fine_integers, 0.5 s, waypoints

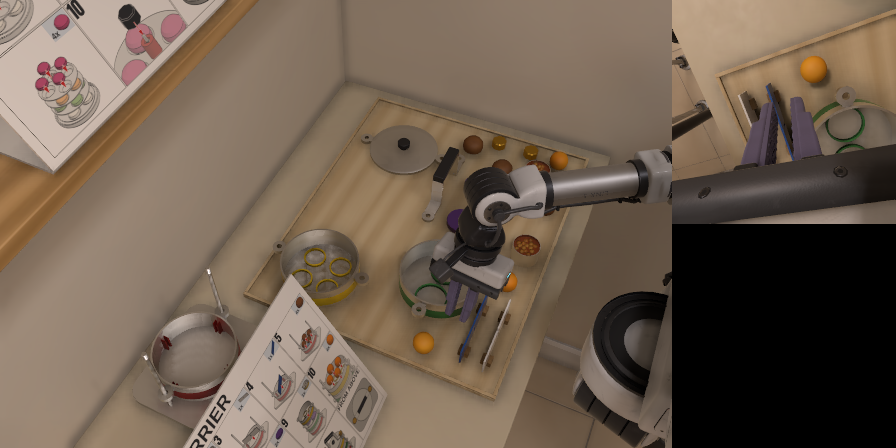R 485 -131 987, 4 25 -97, 99 -12 1, 14. Base. Camera 349 472 1954, 31 -55 -78, -90 -44 -5
48510,-13149,98689,-22138,-19709,-2930,1421,0,0,0

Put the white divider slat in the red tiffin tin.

45645,-13178,94667,-20041,-21319,-2820,1421,1,0,0
